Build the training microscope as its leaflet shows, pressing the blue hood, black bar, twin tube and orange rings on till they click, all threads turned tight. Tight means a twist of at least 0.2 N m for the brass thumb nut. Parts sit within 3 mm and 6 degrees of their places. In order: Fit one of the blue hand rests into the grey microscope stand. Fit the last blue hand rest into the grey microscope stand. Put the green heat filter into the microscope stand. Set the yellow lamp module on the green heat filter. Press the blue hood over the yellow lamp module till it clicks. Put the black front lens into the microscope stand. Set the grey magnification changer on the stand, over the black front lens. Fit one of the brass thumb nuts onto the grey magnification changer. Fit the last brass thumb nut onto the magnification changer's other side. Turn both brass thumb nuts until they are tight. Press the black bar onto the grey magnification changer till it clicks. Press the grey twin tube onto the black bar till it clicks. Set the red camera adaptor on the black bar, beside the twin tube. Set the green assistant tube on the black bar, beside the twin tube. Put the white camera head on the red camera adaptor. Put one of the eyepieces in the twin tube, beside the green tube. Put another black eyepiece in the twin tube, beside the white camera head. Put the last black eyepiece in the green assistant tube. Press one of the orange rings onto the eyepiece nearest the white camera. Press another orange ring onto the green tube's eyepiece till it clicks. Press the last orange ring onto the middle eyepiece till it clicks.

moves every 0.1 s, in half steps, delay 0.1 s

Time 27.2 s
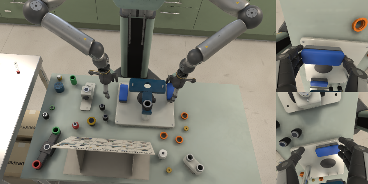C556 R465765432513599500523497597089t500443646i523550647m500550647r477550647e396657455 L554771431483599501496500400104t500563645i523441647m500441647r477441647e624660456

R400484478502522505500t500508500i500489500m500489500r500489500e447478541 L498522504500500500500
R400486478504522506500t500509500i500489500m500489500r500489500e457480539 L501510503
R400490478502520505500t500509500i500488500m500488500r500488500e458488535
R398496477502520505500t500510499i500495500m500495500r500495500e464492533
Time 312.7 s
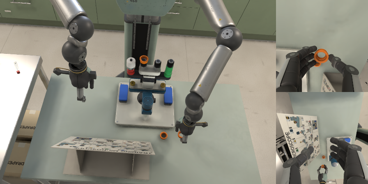C556 R452697380500600500505500600045t500468645i523531646m500531646r477531647e421605447 L564764367499600500496500400036t500526645i523478646m500472647r477477646e597655424

L495398520503500499500
L493398523
L490402529e513438511
L489402532e514438513
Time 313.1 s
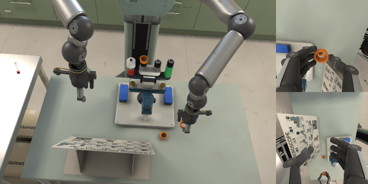C556 R452697380500600500505500600045t500468645i523531646m500531646r477531647e421605447 L562742371500600501496501400036t500526645i523478646m500472647r477477646e603641426

L488404539503500499500e513444515
L486406542e507436517
L483410549e506434521
L481412553e502432523
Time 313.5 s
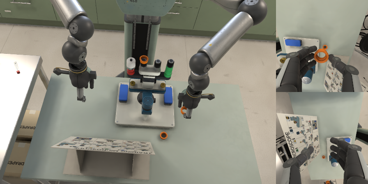C556 R452697380500600500505500600045t500468645i523531646m500531646r477531647e421605447 L559721381500600501495501400036t500526645i523478646m500472647r477477646e607627431

L481418557503500499500e500434527
L478420563e497432530
L476426568e499440530
L475430575e496436536
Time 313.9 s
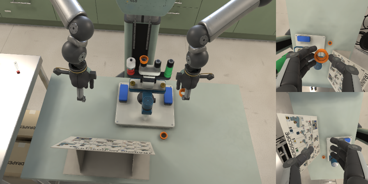C556 R452697380500600500505500600045t500468645i523531646m500531646r477531647e421605447 L555704394501600502495502400036t500526645i523478646m500472647r477477646e609611439

L473438578503498499500e497446534
L471442582e500458531
L470450585e497456534
L469458587e495460533
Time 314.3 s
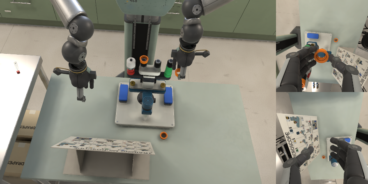C556 R452697380500600500505500600045t500468645i523531646m500531646r477531647e421605447 L549691412502600502496502400036t500526645i523478646m500472647r477477646e610600448

L470472583e497476521
L474488572503500499500e498490508
L484510546e496504494
L493526519e498512486
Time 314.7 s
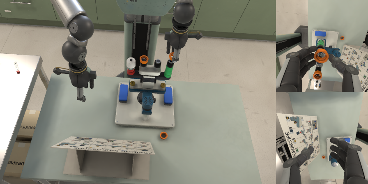C556 R452697380500600500505500600045t500468645i523531646m500531646r477531647e421605447 L544689427503600503496503400036t500526645i523478646m500472647r477477646e610597451

L497520505
L501508503
L501502503
hold
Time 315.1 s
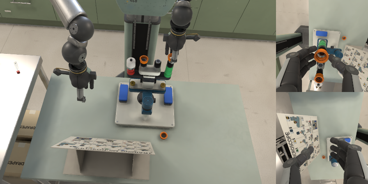C556 R452697379499600500505500600045t500468645i523531646m500531646r477531647e421605447 L544692427502600503496503400036t500526645i523478646m500472647r477477646e610598450

hold
hold
L499498502
hold
L499500502501500503500
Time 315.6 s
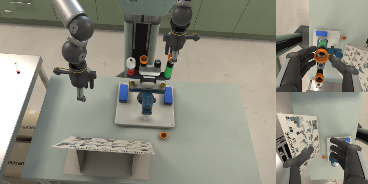C556 R452697380500600500505500600045t500468645i523531646m500531646r477531647e421605447 L543692427502600503496503400036t500526645i523478646m500472647r477477646e609598450

L499504502
L502506501502500501500
L501508503
L501508503
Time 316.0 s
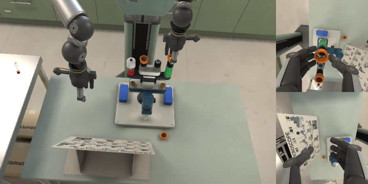C556 R452697380499600500505500600045t500468645i523531646m500531646r477531647e421605447 L543693427501600505496505400036t500526645i523478646m500472647r477477646e610599449

L501508503
L501506503
L501504503
L501502503
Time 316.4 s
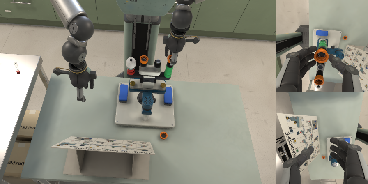C556 R452697380500600500505500600045t500468645i523531646m500531646r477531647e421605447 L543695427501600505496505400036t500526645i523478646m500472647r477477646e610600448

L501502503
L499502502
hold
hold
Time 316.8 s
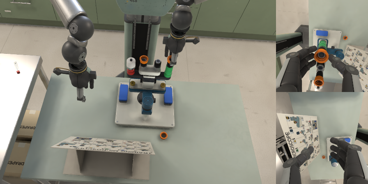C556 R452697380500600500505500600045t500468645i523531646m500531646r477531647e421605447 L543696427501600505496505400036t500526645i523478646m500472647r477477646e610600448

hold
Lt500498500m500504499
Lt500501500m500501500
Li500499500m500499500r500499500
Lm500499500
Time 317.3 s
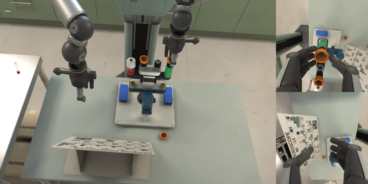C556 R452697380500600500505500600045t500468645i523531646m500531646r477531647e421605447 L543696427501600505496505400038t500527645i523478646m500471647r477477646e610600448

Lt500501500i500498500m500499500r500498500
Li500498500m500498500r500498500
Lt500505500i500494500m500495500r500494500
Lt500506500i500492500r500492500
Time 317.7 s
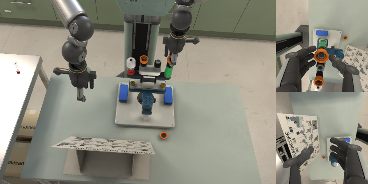C556 R452697380500600500505500600045t500468645i523531646m500531646r477531647e421605447 L543696427501600505496505400042t500529645i523475646m500469647r477474646e610600448

Lm500498499
hold
Lt500502500
Lm500501500
L500494504
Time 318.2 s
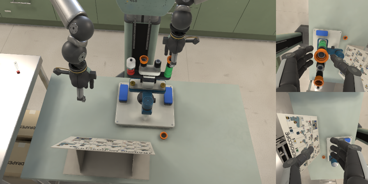C556 R452697380500600500505500600045t500468645i523531646m500531646r477531647e421605447 L543696427501600505496505400049t500534645i523468646m500467646r477468646e610600448

L500488504
L501482503497500501500
L502478505492500503500
L501482507492502503500
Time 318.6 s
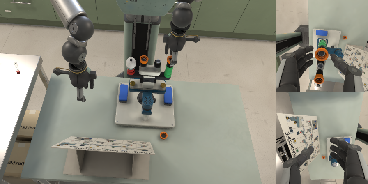C556 R452697380500600500505500600045t500468645i523531646m500531646r477531647e421605447 L544692427500600502496502400048t500534645i523468646m500468646r477468646e611599450

L500490504
hold
hold
Lt500497500i500503500m500503500r500503500
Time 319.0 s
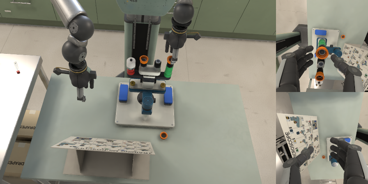C556 R452697380500600500505500600045t500468645i523531646m500531646r477531647e421605447 L544691428500600500495500400048t500534645i523468646m500468646r477468646e612598451

Lt500493500i500506500m500507500r500506500
Lt500490500i500509500m500510500r500510500
Lt500488500i500511500m500511500r500511500
Lt500498500i500500501m500501500r500500501
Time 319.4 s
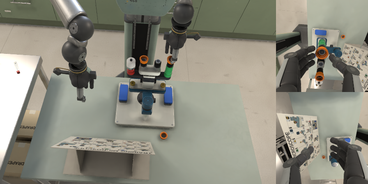C556 R452697380499600500505500600045t500468645i523531646m500531646r477531647e421605447 L544691428500600500495500400030t500525645i523477646m500477647r477477646e612598451

Lt500496499i500501500m500502500r500501500
Lt500499500i500501500m500501500r500501500
Lt500496500i500505500m500505500r500505500
Lt500496500m500505500r500505500
Li500504500r500505500
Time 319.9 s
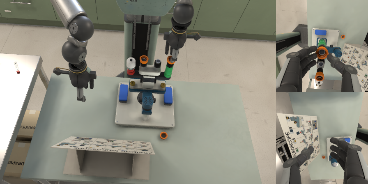C556 R452697380500600500505500600045t500468645i523531646m500531646r477531647e421605447 L543691427500600500495500400023t500522645i523479647m500480647r477479647e612598451

Lt500497499i500501499r500502499
Lt500500501i500501500r500501500
L501502503t500499500r500501500
L501508503t500496499i500502500m500502499r500502500
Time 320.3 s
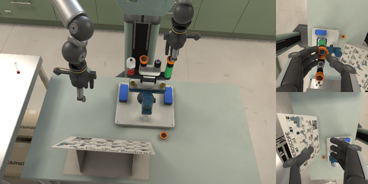C556 R452697380500600500505500600045t500468645i523531646m500531646r477531647e421605447 L544692428500600500495500400019t500519645i523482646m500483647r477483646e612598451

L501512503t500501500i500499500m500500501r500499500
L501514503t500500501i500501500m500499500r500500501
L500516504r500499500
L500520504t500502501
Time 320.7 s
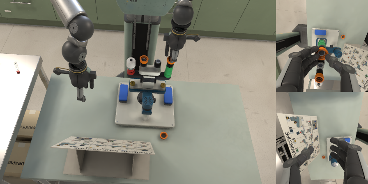C556 R452697380500600500505500600045t500468645i523531646m500531646r477531647e421605447 L543693427500600499495499400014t500517644i523483646m500485646r477483647e612599450

L502522505m500497501
L502522505503500499500t500503502m500497502
hold
Lt500500501i500501500m500499501r500502500
L501520507t500499500i500502499m500499500r500503499
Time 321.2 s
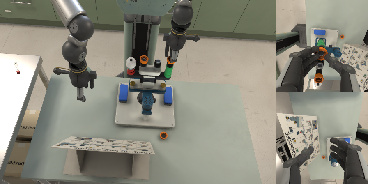C556 R452697380500600500505500600045t500468645i523531646m500531646r477531647e421605447 L543693427500600498496498400013t500516643i523483646m500485646r477483646e612600450

Lt500499500m500499500
hold
L502510510t500501502i500501500r500499500e495500497
L502496510t500507503i500495501m500494501r500494501
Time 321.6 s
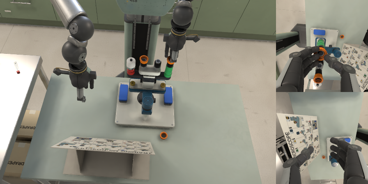C556 R452697380499600500505500600045t500468645i523531646m500531646r477531647e421605447 L543694427500600498496498400011t500515642i523484646m500485645r477485646e612599450

L502478505504496500500t500508503m500494501
L500458496502490501500t500511502i500491501m500490501r500491501
L501454476500484500500t500512501i500490500m500489500r500490500
L502466450501476498500t500513500i500488500m500488500r500488500
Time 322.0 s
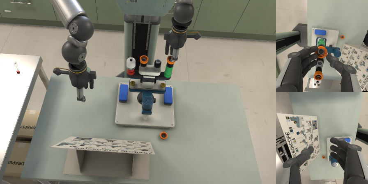C556 R452697380499600500505500600045t500468645i523531646m500531646r477531647e421605447 L543688426499600500501500400029t500524645i523477647m500477646r477477647e612597452

L502488428501470498500t500512500i500488500m500489500r500488500
L501512416500466500500i500492500r500492500e468510469
L503532417500466500500t500505500
L504546424498466499500m500498500
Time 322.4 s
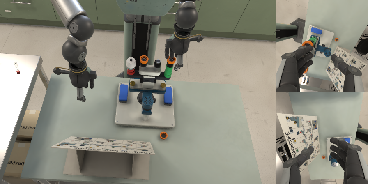C556 R452697380499600500505500600045t500468645i523531646m500531646r477531647e421605447 L544687409500600501524501403052t500536645i523465647m500466646r477465647e605599446

L504554433498466499500
L503560439498466499500
L501568443497466501500
L501574447497466501500
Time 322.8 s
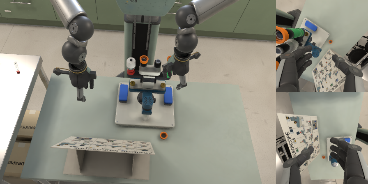C556 R452697380500600500505500600045t500468645i523531646m500531646r477531647e421605447 L544700394500600501548501412055t500537645i523464647m500465646r477464647e600608437

L501576452498466499500e474548463
L501578456498466499500e473552465
L502582463497466501500e478558467
L501582470497466501500
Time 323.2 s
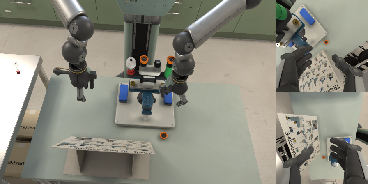C556 R452697380499600500505500600045t500468645i523531646m500531646r477531647e421605447 L544717383500600501570501428055t500537645i523464647m500465646r477464647e595620429

L502582472498466499500
L501588476498466499500
L501588480497466501500
L502586483497466501500
